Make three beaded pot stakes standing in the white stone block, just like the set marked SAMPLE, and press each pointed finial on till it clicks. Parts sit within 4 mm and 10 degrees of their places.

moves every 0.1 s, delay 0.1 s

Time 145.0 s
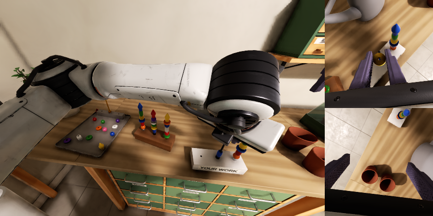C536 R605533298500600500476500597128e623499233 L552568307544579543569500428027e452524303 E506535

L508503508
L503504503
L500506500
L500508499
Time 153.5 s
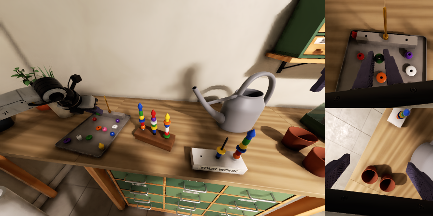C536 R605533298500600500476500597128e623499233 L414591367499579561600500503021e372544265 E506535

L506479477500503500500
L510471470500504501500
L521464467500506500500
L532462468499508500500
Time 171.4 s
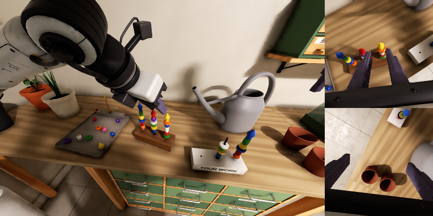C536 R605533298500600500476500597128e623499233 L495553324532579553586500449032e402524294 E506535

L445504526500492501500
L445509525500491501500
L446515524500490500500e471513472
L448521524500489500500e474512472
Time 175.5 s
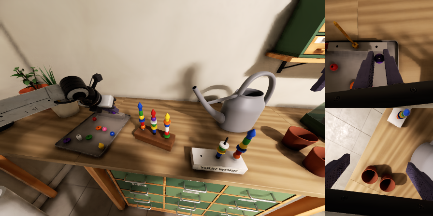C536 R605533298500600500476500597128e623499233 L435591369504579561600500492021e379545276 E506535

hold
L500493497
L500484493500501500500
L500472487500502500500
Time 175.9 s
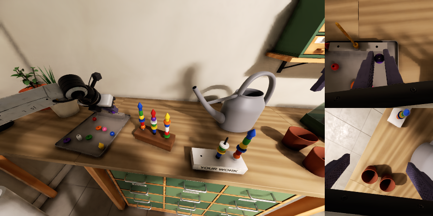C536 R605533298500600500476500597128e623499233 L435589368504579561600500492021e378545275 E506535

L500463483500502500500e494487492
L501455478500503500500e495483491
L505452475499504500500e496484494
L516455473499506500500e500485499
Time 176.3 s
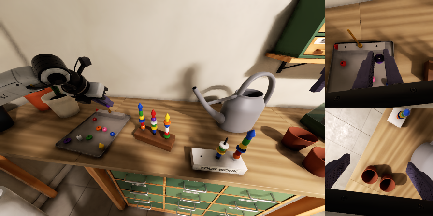C536 R606533298500600500476500597128e623499233 L435571360507578562599500488021e376540272 E506535

L529460472499509500500
L541472473499511500500
L550482474500512500500
L555489475500512500500
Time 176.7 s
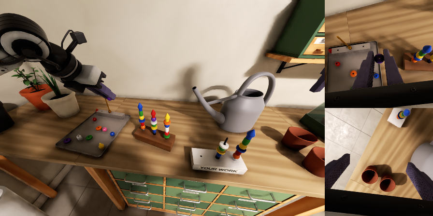C536 R605533298500600500476500597128e623499233 L449556348516579560597500474021e378534274 E506535

L556492476499511500500
L555494476500510500500
L556497476500510499500e528488523
L555499476500509499500e530487522
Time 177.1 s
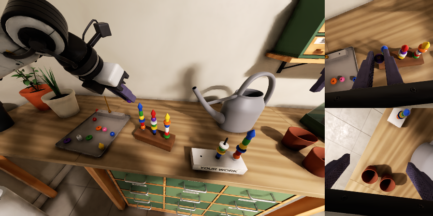C536 R605533298500600500476500597128e623499233 L474553337525579557591501459021e388530285 E506535

L555500475500508499500
L555501476500508500500
L555502476500508500500
L554504476500508499500
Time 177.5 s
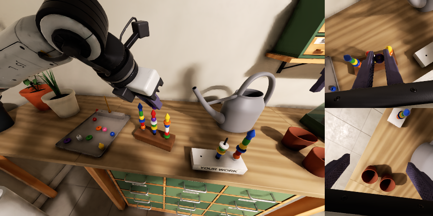C536 R605533298500600500476500597128e623499233 L498553327531579553586501448021e404524295 E506535

L554507475500508499500
L554510476500508499500
L554513476500508500500
L552516476500508500500e544498506
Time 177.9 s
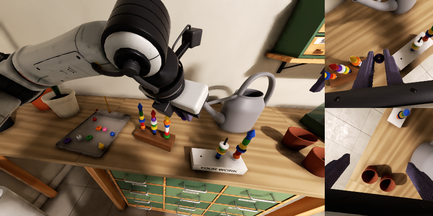C536 R605533298500600500476500597128e623499233 L522557316537579549579501439021e424521302 E506535

L550517477500508499500
L544516480500508499500
L537515484500506499500
L526512489500504499500
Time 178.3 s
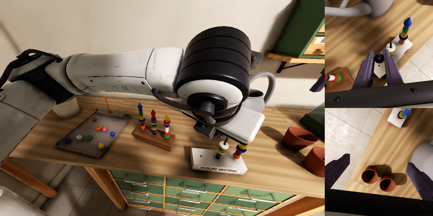C536 R605533298500600500476500597128e623499233 L543564306542579544572501430021e444521304 E506535

L516508493500503499500
L508503496
hold
hold
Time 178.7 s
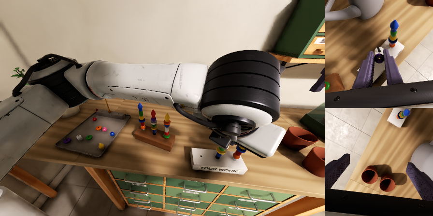C536 R605533298500600500476500597128e623499233 L550567303545579543569500428021e451523303 E506535

hold
L506501507
L513501513
L515502515
L513502513
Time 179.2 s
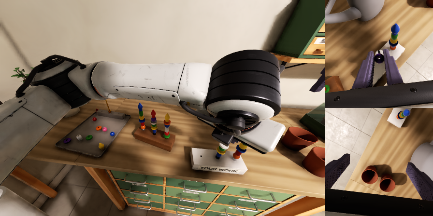C536 R605533298500600500476500597128e623499233 L552567306544579543569500428021e453524303 E506535

L507503507
L502504502
L500506500
L500508501
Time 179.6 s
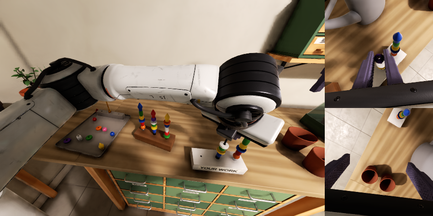C536 R605533298500600500476500597128e623499233 L556569310545579543569500428021e455525303 E506535

L500513501
L500517500
L500517500
L500514500500500500513
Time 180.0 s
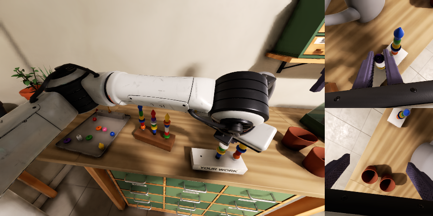C536 R605533298500600500476500597128e623499233 L556574310545579543569500428021e455528304 E506535

L500507500
L500502500
hold
hold
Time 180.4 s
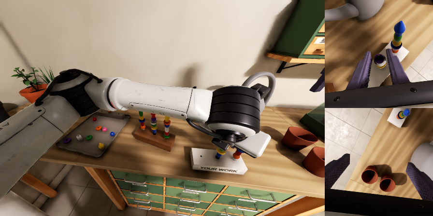C536 R605533298500600500476500597128e623499233 L556578310545579543569500428034e455530304 E506535

hold
L495494495
L490488490
L484481485
L478477483
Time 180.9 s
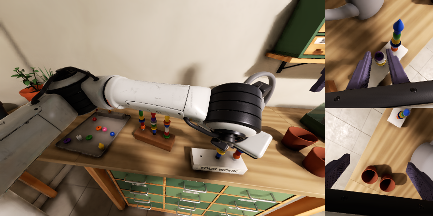C536 R605533298500600500476500597128e623499233 L554575308545579543569500428034e453528304 E506535

L469475490499499501500
L461476500499498501500
L453479513499496501500
L448483522498495502497
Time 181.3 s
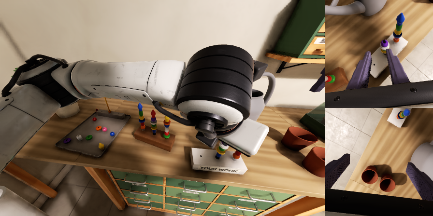C536 R605533298500600500476500597128e623499233 L541565304544579543570500429034e443523304 E506535

L447485526498495502500e449497493
L446486528498495502500
L446487528499495502500
L446490527499494502500
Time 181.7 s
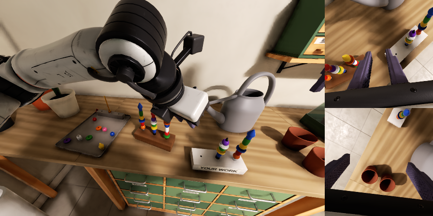C536 R605533298500600500476500597128e623499233 L518558314540580544575499434031e420523301 E506535

L446492527498494502500
L446494528498495502500
L446497528499495502500
L445499527499495502500
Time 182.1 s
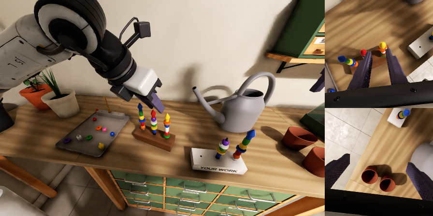C536 R605533298500600500476500597128e623499233 L494554326534582545580499440031e401526294 E506535

L445499527498494501500
L446500527498494501500
L446501528499495502500
L445502528499495502500e480505480
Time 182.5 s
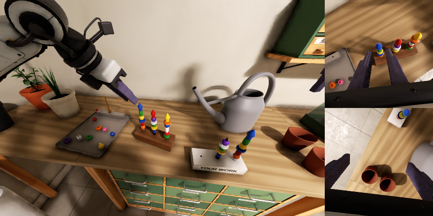C536 R605533298500600500476500597128e623499233 L469554338530584545585499447031e387531284 E506535

L445505527499494501500e483504481
L446508526499494501500
L447513526498494501500
L448517526498494501500
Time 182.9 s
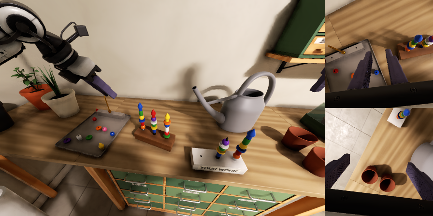C536 R606533298500600500476500597128e623499233 L445555350525585546588499453031e379534276 E506535

L450523525499494502500
L452527524499494502500
L454531523499494501500
L455535522498494501500
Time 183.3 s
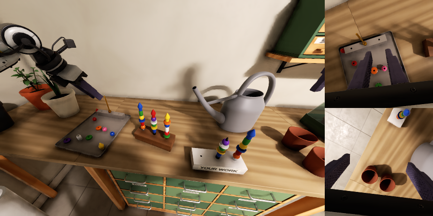C536 R605533298500600500476500597128e623499233 L423565361519587545592499461031e376538272 E506535

L456538521498494501500
L459538522499494501500
L463538527499494502500
L470536532499494502500e514505520
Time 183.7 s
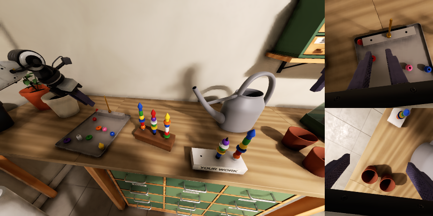C536 R605533298500600500476500597128e623499233 L403581371515589543595499469031e376542272 E506535

L483530536499495501500
L495522536
L502514529500498501500
L504506520
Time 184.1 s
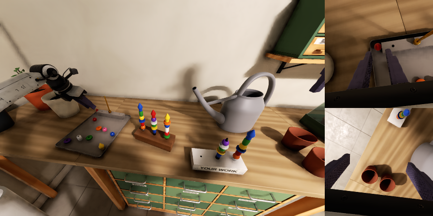C536 R605533298500600500476500597128e623499233 L394596386511590542597499475031e385545283 E506535

L504501511
hold
hold
hold
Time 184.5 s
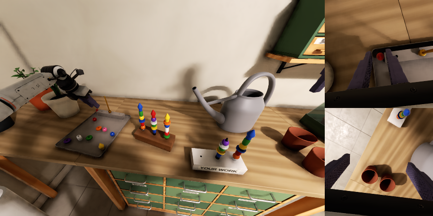C536 R605533298500600500476500597128e623499233 L395597391510590542597500477031e390545288 E506535

L500500500500500500469
hold
hold
hold
hold
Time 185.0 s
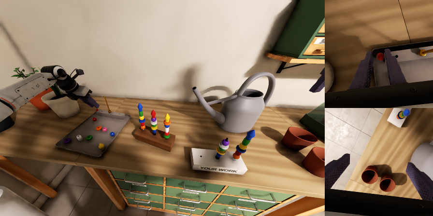C536 R605533298500600500476500597128e623499233 L395597391510590542597500477016e390545288 E506535

hold
L500500501
L501501507
L502504513
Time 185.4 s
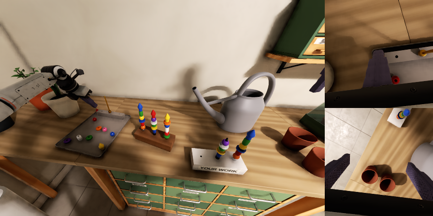C536 R605533298500600500476500597128e623499233 L395597392510590542597500477000e390545288 E506535

L502508514
L501512512
L500514507
L500515503
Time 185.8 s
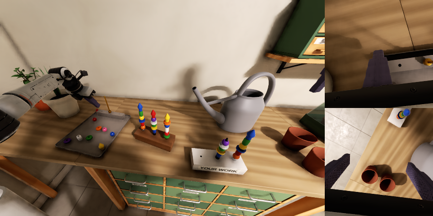C536 R605533298500600500476500597128e623499233 L396602397510590542597500476000e398545294 E506535

L500512500
L500507500
L498503496
L498501493
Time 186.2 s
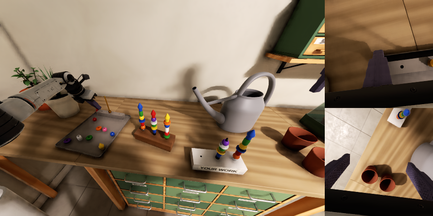C536 R605533298500600500476500597128e623499233 L396606397510590542597500477000e399547294 E506535

L497500491
L498500491
L498500491
L498500490
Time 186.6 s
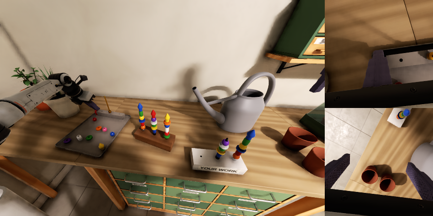C536 R605533298500600500476500597128e623499233 L395606393510590543597500477000e393548290 E506535

L498501490
L498501491
L498500491
L498500491
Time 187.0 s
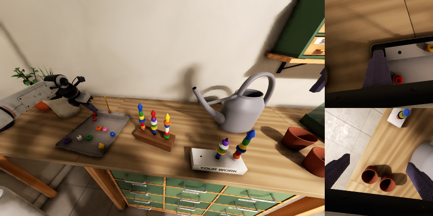C536 R605533298500600500476500597128e623499233 L394606389510590543597500477000e388549286 E506535

L498500491
L498498492
L499490496
L499483498502499499531
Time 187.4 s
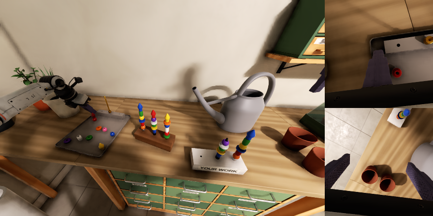C536 R605533298500600500476500597128e623499233 L393605385510590542597500477000e384549282 E506535

L500482493508498498500
L499484487513497497500
L499489485513497497500
L500493489510498497500
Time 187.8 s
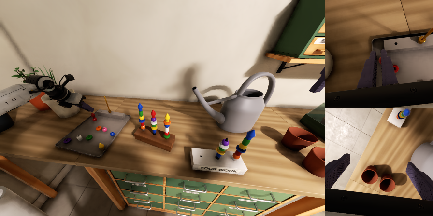C536 R605533298500600500476500597128e623499233 L392598382510583555598501481021e377548273 E506535

L501497494505499498500
L500500498
L500501500500500500500
hold
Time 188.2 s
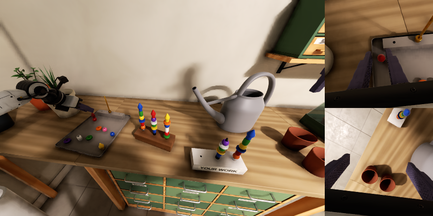C536 R605533298500600500476500597128e623499233 L392597379511579561598500482031e372548265 E506535

L500500500
hold
L502502503
L504506506
L503510506
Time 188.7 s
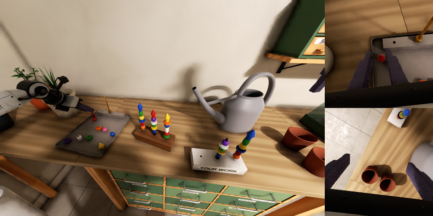C536 R605533298500600500476500597128e623499233 L393597380511579561598500482031e372548265 E506535

L502511504
L501512502
L500513501
L500512500
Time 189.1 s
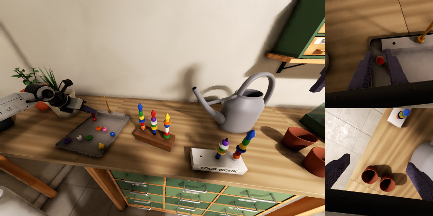C536 R605533298500600500476500597128e623499233 L394602382511579560598500482031e373550267 E506535

L500511500
L500508500
L500506500
hold
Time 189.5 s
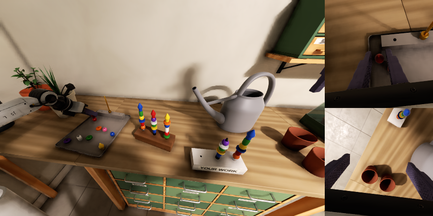C536 R605533298500600500476500597128e623499233 L394606382511579560598500482031e373551267 E506535

hold
L500500500500500500469
hold
hold
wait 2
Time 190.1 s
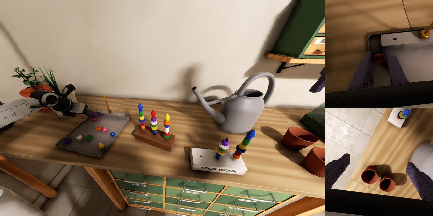C536 R605533298500600500476500597128e623499233 L394607382511579561598500482031e373551267 E506535

hold
L500498500
L500491500
L500481500
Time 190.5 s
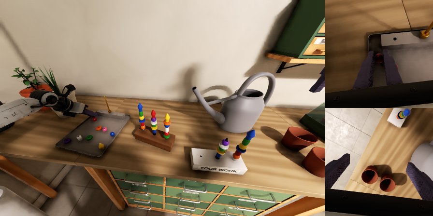C536 R605533298500600500476500597128e623499233 L394607382511579560598500482020e373551267 E506535

L500471498
L500465495
L499470495
L499479497
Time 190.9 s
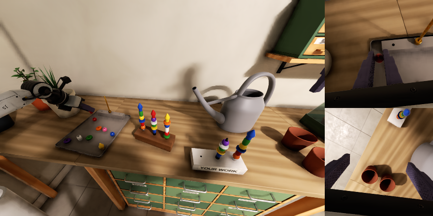C536 R605533298500600500476500597128e623499233 L394595381511579561598500482020e373548266 E506535

L500489499
hold
L500500500
hold
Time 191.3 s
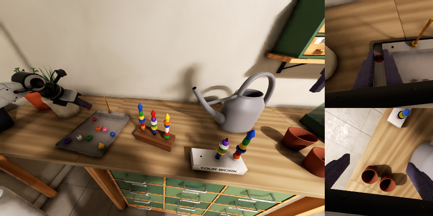C536 R605533298500600500476500597128e623499233 L394590380511579560598500482020e372547266 E506535

L501500499
L507495497500501500500
L514490495
L524482491500503500500
L533476487500504500500
